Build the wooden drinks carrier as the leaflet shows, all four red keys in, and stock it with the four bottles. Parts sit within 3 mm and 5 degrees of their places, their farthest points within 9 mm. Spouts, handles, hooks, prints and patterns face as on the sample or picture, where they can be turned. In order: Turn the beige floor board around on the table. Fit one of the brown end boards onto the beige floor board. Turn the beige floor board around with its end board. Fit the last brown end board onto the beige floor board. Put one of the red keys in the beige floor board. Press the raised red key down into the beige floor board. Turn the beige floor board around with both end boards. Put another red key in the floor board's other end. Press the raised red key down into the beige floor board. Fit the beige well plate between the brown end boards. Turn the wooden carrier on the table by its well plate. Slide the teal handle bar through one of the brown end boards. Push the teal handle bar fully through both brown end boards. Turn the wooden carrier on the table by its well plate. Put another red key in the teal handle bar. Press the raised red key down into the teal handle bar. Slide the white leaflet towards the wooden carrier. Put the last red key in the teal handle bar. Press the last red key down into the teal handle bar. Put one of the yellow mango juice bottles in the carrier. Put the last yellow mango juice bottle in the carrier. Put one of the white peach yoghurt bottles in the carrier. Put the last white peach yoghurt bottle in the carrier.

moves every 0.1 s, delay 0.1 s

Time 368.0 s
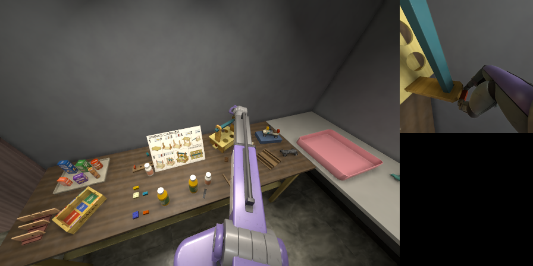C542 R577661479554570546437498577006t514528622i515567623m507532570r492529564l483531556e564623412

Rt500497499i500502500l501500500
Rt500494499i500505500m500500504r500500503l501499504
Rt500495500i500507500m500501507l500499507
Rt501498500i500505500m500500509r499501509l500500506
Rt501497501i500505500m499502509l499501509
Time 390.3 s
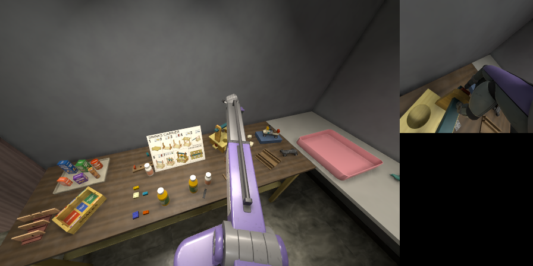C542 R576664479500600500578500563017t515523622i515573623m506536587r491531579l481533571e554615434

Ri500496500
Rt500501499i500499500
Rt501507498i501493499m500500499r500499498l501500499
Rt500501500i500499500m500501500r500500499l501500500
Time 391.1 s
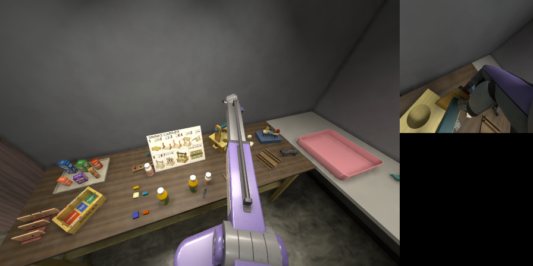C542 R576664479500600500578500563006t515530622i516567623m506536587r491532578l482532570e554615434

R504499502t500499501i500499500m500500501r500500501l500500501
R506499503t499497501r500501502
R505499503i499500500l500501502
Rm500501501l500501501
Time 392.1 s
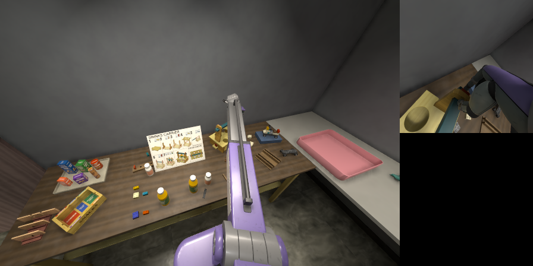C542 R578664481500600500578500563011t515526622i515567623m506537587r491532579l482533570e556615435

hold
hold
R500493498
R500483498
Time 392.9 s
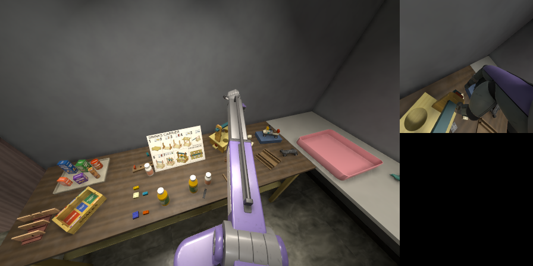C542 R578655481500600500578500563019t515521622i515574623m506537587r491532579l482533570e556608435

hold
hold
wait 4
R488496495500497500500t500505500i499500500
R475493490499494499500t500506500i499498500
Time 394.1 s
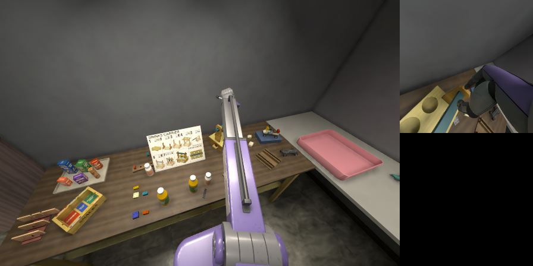C542 R562651475504600497568500574012t515527622i515572623m506537587r491532579l482533570e545604429

R444491480497486497500i500498500
R444492480497485497500t500502499i501500500
R444493480497485497500t501511497i501491499m500499497r500499497l501499499
R443494480496485497500t500499500i500500501m500500499r500499499l501500501
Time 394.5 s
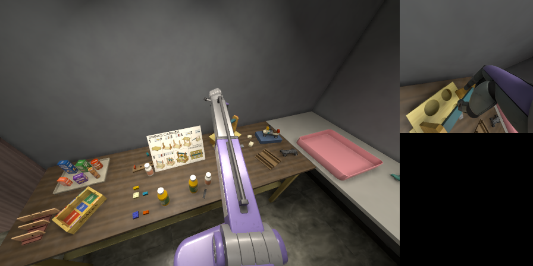C542 R540648467510599494551500586010t515528622i516569623m506537587r491532578l482532570e528601421

R443496480496485498500t500502500i500499500l500500501
R443497480496485498500t499494501i499503500m500500501
R443498480496485498500t500497501m500500501
R444499480497485497500
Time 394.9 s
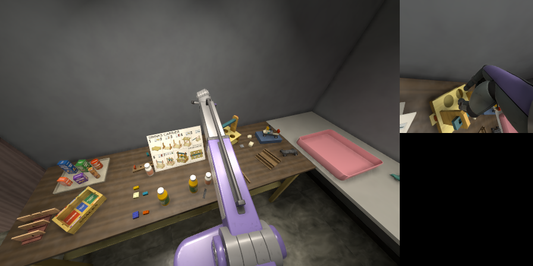C542 R517647460515598491533503594008t515529621i515567623m506536586r491531578l481532570e511600413

R444500480497485497500
R444501479497485497500
R444502479496486497500
R444503479496486497500
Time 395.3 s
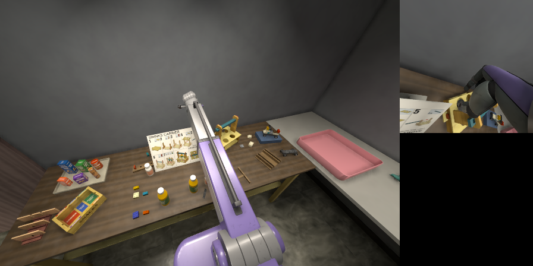C542 R495647452522597491513506599010t515527622i515568622m506536587r491531578l481532570e494599406

R444504479496485498500
R445505478496485498500
R446506478496485498500
R446507478497485497500
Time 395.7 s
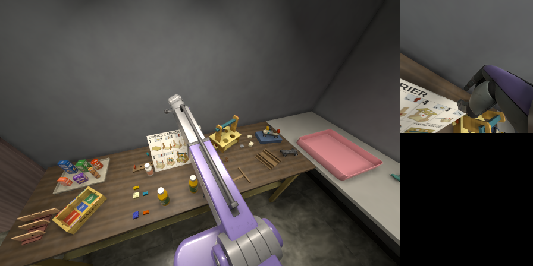C542 R473649444528596491494511599010t515527622i515568622m506536587r491531578l481532570e477600399

R447508478497486497500
R451508479497487498500
R460507482497489499500
R472504487498492499500
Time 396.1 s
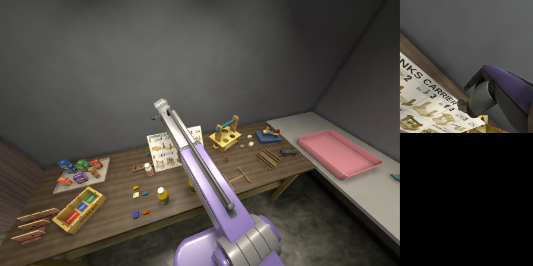C542 R453652436533594493476516596010t515527622i515568622m506536587r491531578l481532570e461603393

R486502493
R496500497
hold
hold
hold
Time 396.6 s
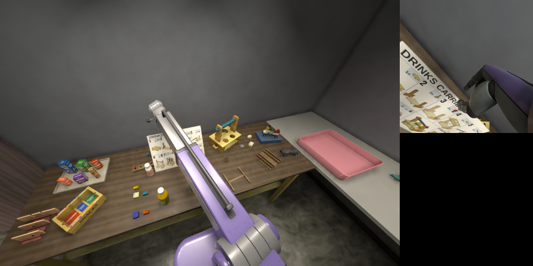C542 R447654434535594493471517594010t515527622i515568622m506536587r491531578l481532570e455604391

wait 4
R502499500
hold
hold
R502498499
hold
hold
R501508499
R501517499500499500500
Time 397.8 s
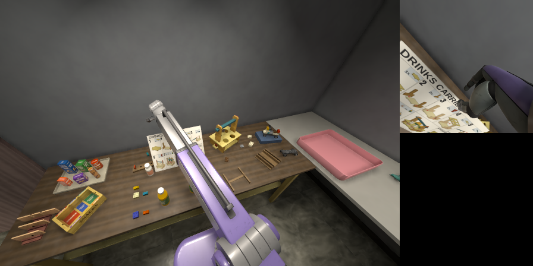C542 R448653434534594493471517594010t515527622i515568622m506536587r491531578l481532570e455604391

R502521497
R503518496t500503500i500503501
R503515494t500504500i500500501
R503512494i500498500
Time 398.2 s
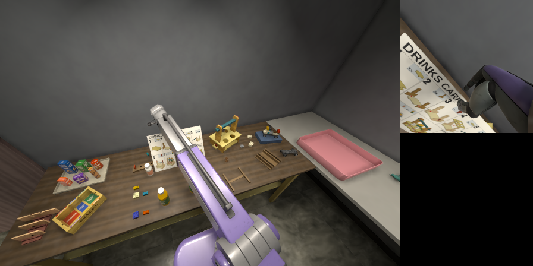C542 R448661433535594493471517594010t515528622i515568623m506536587r491531578l481532570e456610390

R503506495i500498500
Rt501506498i501493499m500499499r500500499l501500499
Rt500500499i500499500m500500501r500501500l501500500
Rt500503500i501497500m500500501r500501500
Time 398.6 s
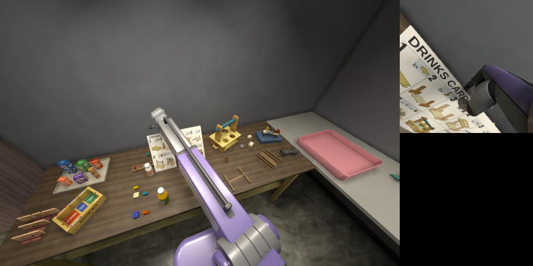C542 R448664432535594494471517594004t515532622i515566623m506536587r491531578l481532570e456613389

Ri500499500m500501500r499500500
Ri501496500r500499500
Rt500503500i501495499
Rt500504500
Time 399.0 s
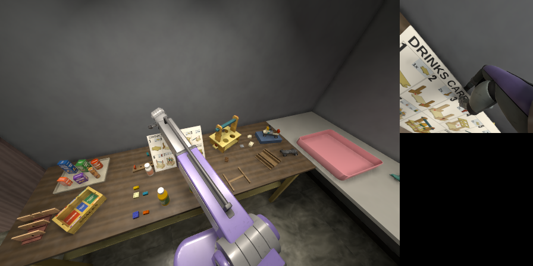C542 R448664432535594494471517594000t515535622i516562622m506537586r491531579l482532570e456613389

Ri500496499
Rt500504500i499503500
Rt500504500i499505501
hold
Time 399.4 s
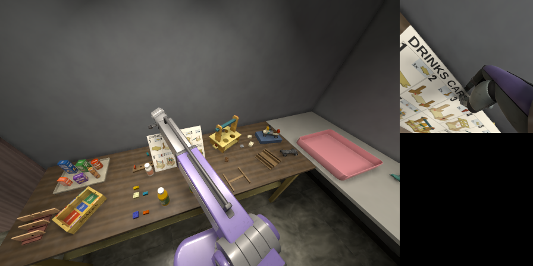C542 R448664432535594494471517594000t516539622i516560622m506537586r491531579l482532570e456613389

Rt499504500i499503501
Rt499504500i500499500
Rt500500499i501496499m500499500
Rt500500499i501495499
hold
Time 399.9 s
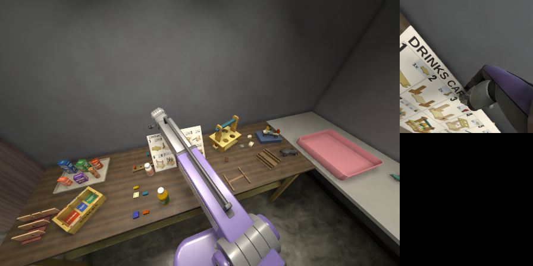C542 R448664432535594494471517594000t515540622i516561622m506537587r491531579l482532570e456613389

Rt499500500i499504501
hold
Ri499503501
Ri500498500
Ri501496499
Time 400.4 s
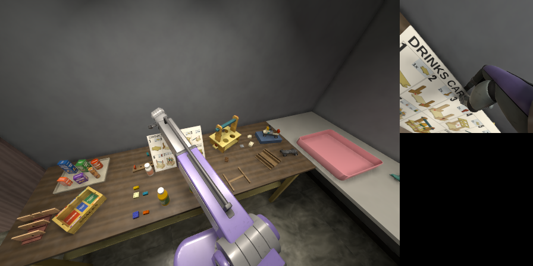C542 R448664432535594494471517594000t515539622i516564622m506536587r491531579l482532570e456613389

Ri501495499
hold
Ri499504501
hold
Ri499503501
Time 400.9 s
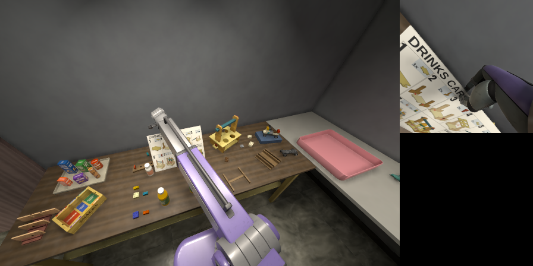C542 R448664432535594494471517594000t515539622i516560622m506536587r491531579l482532570e456613389

Ri500497500
Ri501496499
Ri501495499
hold
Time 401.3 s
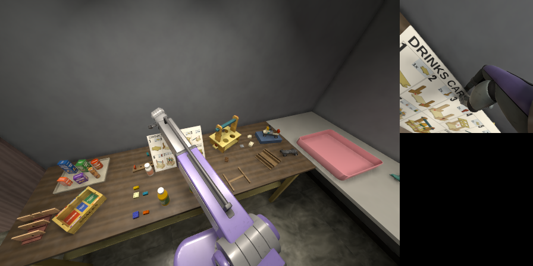C542 R448664432535594494471517594000t515539622i516560622m506536587r491531579l482532570e456613389

Ri499504501
hold
Ri500501500
Ri501496499
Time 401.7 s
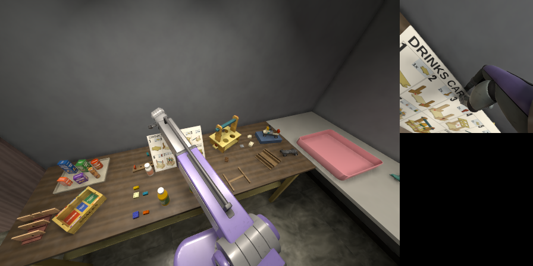C542 R448664432535594494471517594000t515539622i516562622m506536587r491531579l482532570e456613389

Ri500497499
Ri499504501
hold
hold
Ri500499500
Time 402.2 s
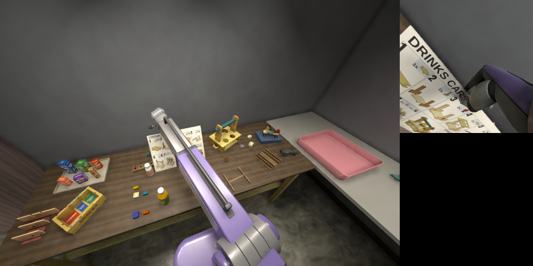C542 R448664432535594494471517594000t515539622i516563622m506536587r491531579l482532570e456613389

Ri501496499
Ri501495499
hold
Ri499504501
hold
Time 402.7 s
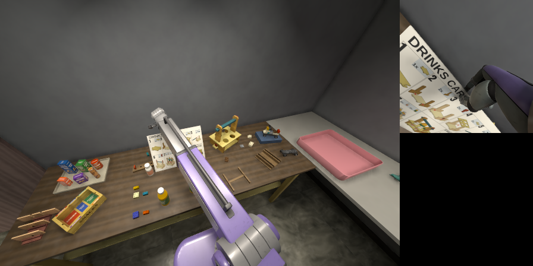C542 R448664432535594494471517594000t515539622i516559621m506536587r491531579l482532570e456613389

Ri499503501
Ri500498500
Ri501496499
Ri501495499
hold
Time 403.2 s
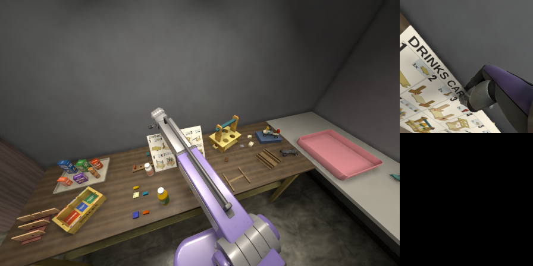C542 R448664432535594494471517594000t515539622i516561622m506536587r491531579l482532570e456613389

Ri499504501
hold
Ri499502501
Ri501496499
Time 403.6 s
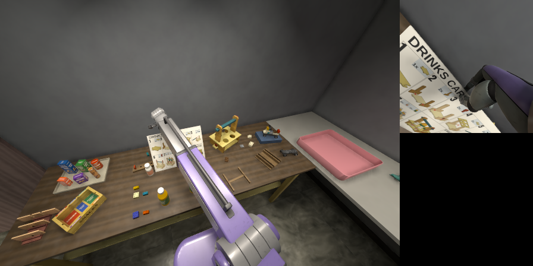C542 R448664432535594494471517594000t515539622i516562622m506536587r491531579l482532570e456613389

hold
hold
Ri499505501
hold
hold
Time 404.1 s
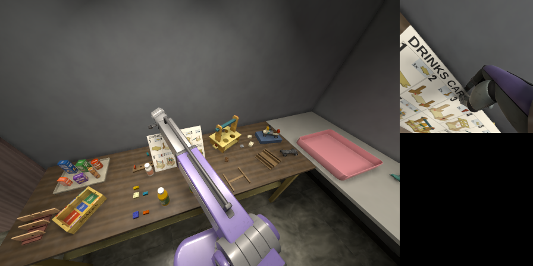C542 R448664432535594494471517594000t515539622i517559622m506536587r491531579l482532570e456613389

R503499500i500499500
R508499501i501496499
R512499503i501496499
R513499503
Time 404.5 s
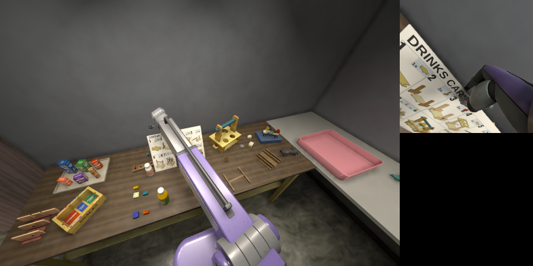C542 R449664432535594494471517594000t515539622i516562622m506536587r491531579l482532570e457613389

R513499503i499504501
R514499503i499505501
R514498503
R513498503i500499500
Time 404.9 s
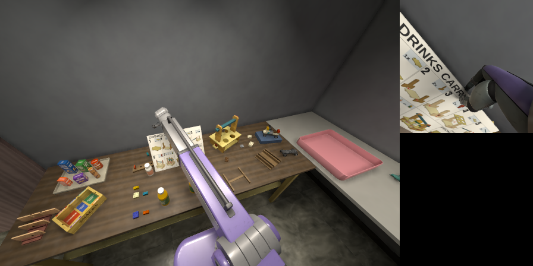C542 R454664433535594493471517594000t515539622i516563622m506536587r491531579l482532570e461613390

R513499503i500496499
R513499504i501495499
R513499503
R512499503i499503501
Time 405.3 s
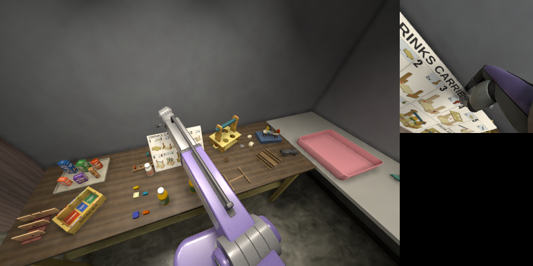C542 R459664435535594493471517594000t515539622i516560622m506536587r491531579l482532570e465613391

R510499502i499504501
hold
Ri500498500
Ri501496499
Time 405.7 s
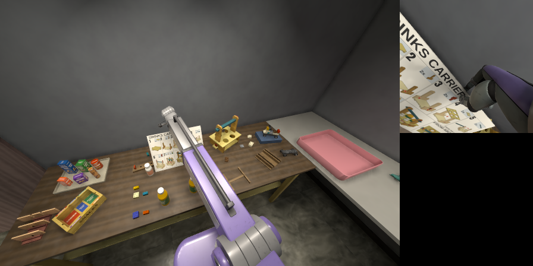C542 R462664436534594494471517594000t515539622i516563622m506536587r491531579l482532570e468613392

Ri501495499
hold
Ri499504501
hold
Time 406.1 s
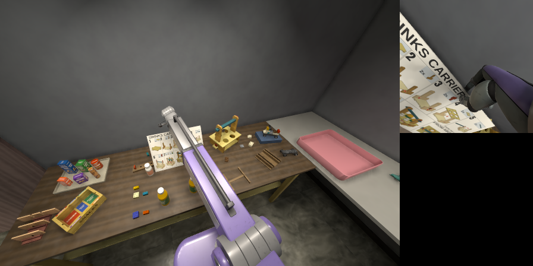C542 R462664436535594494471517594000t515539622i517558621m506536587r491531579l482532570e468613392

Ri499503501
Ri500497499
hold
hold
Ri499505501
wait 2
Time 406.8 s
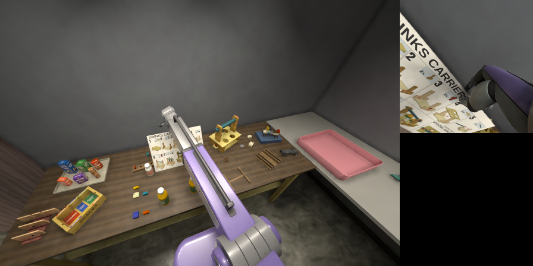C542 R462664436535594494471517594000t515539622i516560622m506536587r491531579l482532570e468613392

Ri500499500
Ri500497500
Ri501496499
Ri501495499
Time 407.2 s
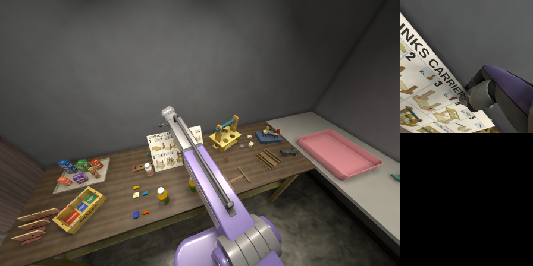C542 R462664436535594494471517594000t515539622i516561622m506536587r491531579l482532570e468613392

hold
Ri499504501
Ri499505501
Ri499502501
Ri501496499
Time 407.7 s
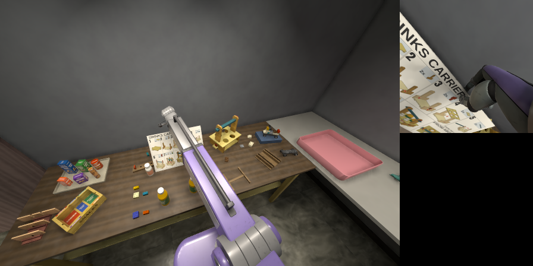C542 R462664436535594494471517594000t515539622i516562622m506536587r491531579l482532570e468613392

hold
hold
Ri499505501
hold
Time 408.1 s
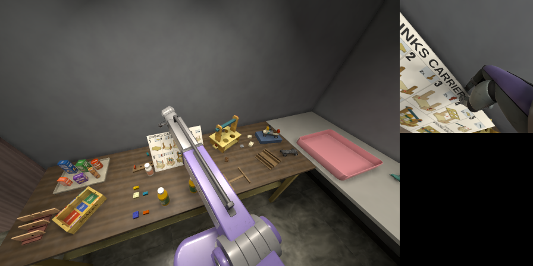C542 R462664436535594494471517594000t515539622i517558621m506536587r491531579l482532570e468613392

hold
Ri500499500
Ri501496499
Ri501496499
hold
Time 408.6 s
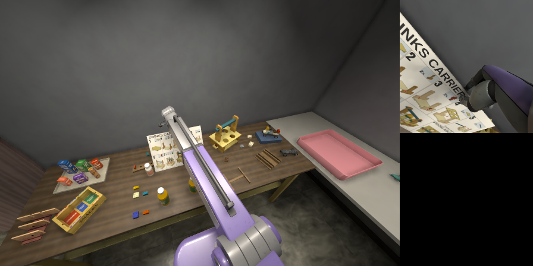C542 R462664436535594494471517594000t515539622i516562622m506536587r491531579l482532570e468613392

Ri499504501
Ri499505501
hold
Ri500499500
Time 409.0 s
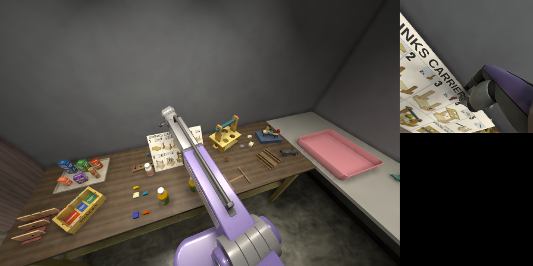C542 R462664436535594494471517594000t515539622i516564623m506536587r491531579l482532570e468613392

Ri500496499
Ri501495499
hold
Ri499503501
Ri499504501
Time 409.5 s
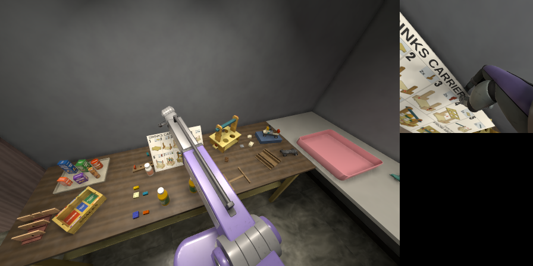C542 R462664436535594494471517594000t515539622i516559622m506536587r491531579l482532570e468613392

hold
Ri500498500
Ri501496499
Ri501495499
hold
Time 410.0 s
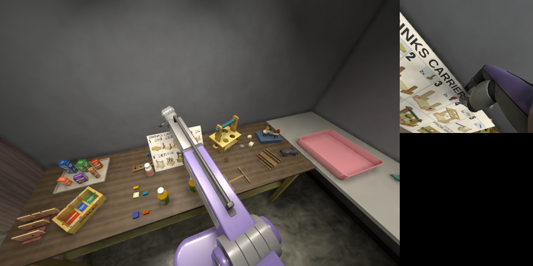C542 R462664436535594494471517594000t515539622i516560622m506536587r491531579l482532570e468613392

Ri499504501
hold
Ri499503501
Ri500497500
Ri501496499
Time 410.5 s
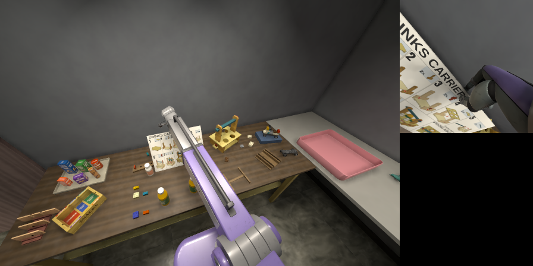C542 R462664436535594494471517594000t515539622i516563622m506536587r491531579l482532570e468613392

Ri501495499
hold
Ri499504501
Ri499503501
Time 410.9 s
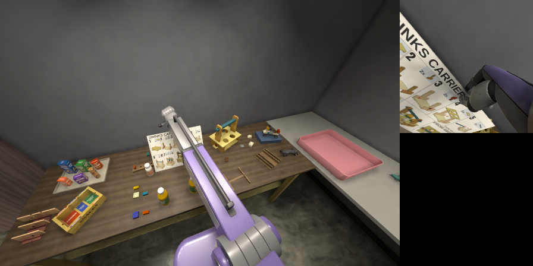C542 R462664436535594494471517594000t515539622i517558621m506536587r491531579l482532570e468613392

Ri500499500
Ri501496499
Ri501496499
Ri500497499
R501500500t500503499i499500500r500500499
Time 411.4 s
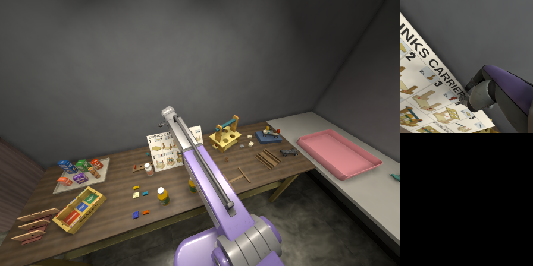C542 R462664436535594494471517594000t515539622i517557621m506536587r491531579l482532570e468613392

R501501500t501509497i501495499m500499497r500500497l501500498
Rt502516493i502488496m500498496r500499496l501499496
Rt502518492i502485495m500498496r500499496l502499496
Ri502486495m500498496r500499496l502499496
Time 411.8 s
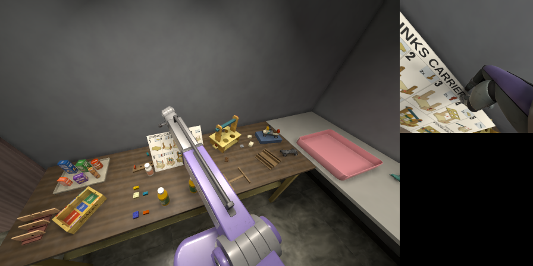C542 R462665436535594493471517594000t515541622i517555621m506536585r492531576l482531567e468613392

Rt502518492i503485494m501498496r500499496l502500496
Rm501498496r500499496l501499496
Ri502486495m500498496r500499496l501499496
Rt502518492m500498496r500499496l500500497
R505500500
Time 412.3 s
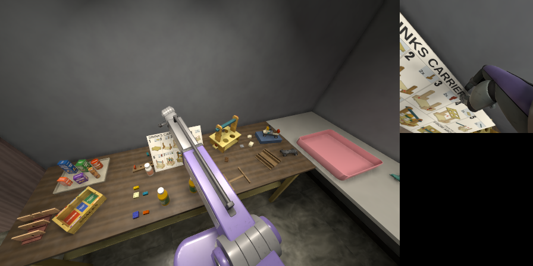C542 R462665436535594493471518594000t516541621i518555621m507535582r492529571l484530561e468613392

R509499502m500499496r500499496l500500498
R513499503
R514499503m500499496r500500496l500501498
R513499503m501499496
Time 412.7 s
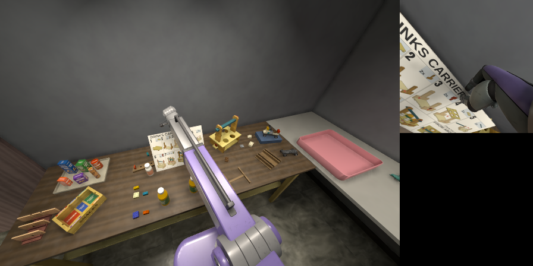C542 R464665437535594493471518594000t515541621i517555621m506535579r492528568l484530558e470613393

R513499503
R513499503m500499496r500500497
R514499503m500499496
R513499503
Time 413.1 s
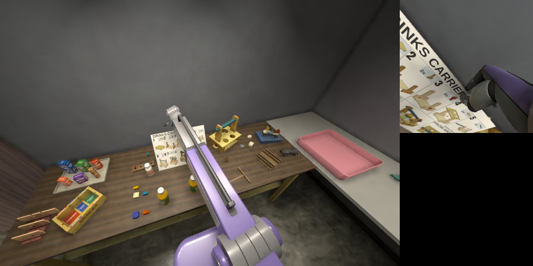C542 R469665438535594493471518594000t515541621i517555621m507534576r492528565l483531557e474613394

R513499503m500499496
R513500503
R513500503
R509499502
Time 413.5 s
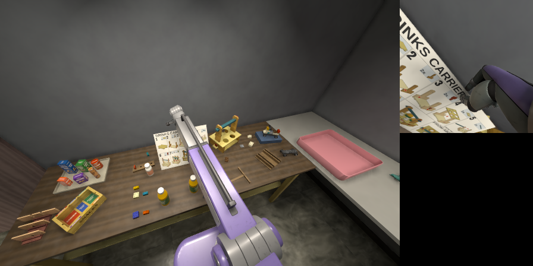C542 R474665440535594493471518594000t515541621i517555621m507533571r492528565l483531556e478613395

R505499501
hold
hold
Rt502516493i502487495m500500499
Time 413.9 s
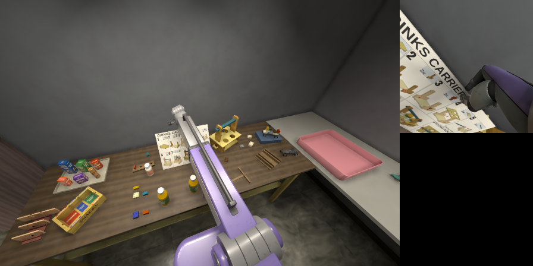C542 R476665441535594493471518594000t515541621i517555621m507533571r492528565l483531556e480613396

Rt501507497i501494498r500500499
Rt500499500i500499500m500500501r500500501
Ri500500501m500500501r499500500
Rt500499500r500500499
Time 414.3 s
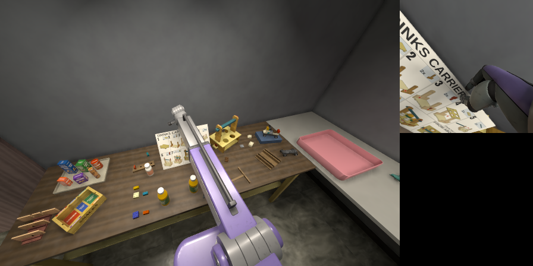C542 R476665441535594493471518594000t515540622i517557621m507533571r492528565l483531557e480613396

Rt500499500i500499500r500500499
Rt501498500i500501500
Rt501494500i499506501m500500502r500500502l500500502
Rt501489500i499510502m500501508r500500505l500500507
Rt500488500i499511501m500502510r499502509l500500505
R501499499t500488500i499510501m500502507l499501506
